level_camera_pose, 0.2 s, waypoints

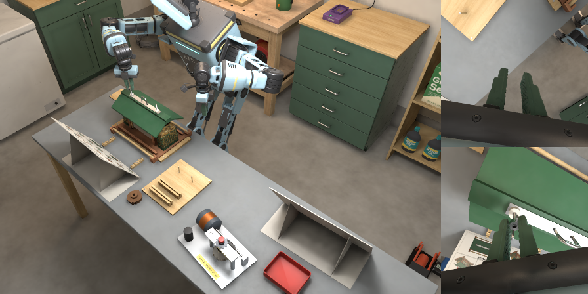R -497 1172 1583, -1 100 0, 100 1 -6, 13. L -101 1123 1326, 0 100 0, 18 0 98, 20. Base. Camera 1440, -2 72 70, 100 3 0
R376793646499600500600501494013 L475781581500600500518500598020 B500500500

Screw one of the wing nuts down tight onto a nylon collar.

R376796646499600500600501494007
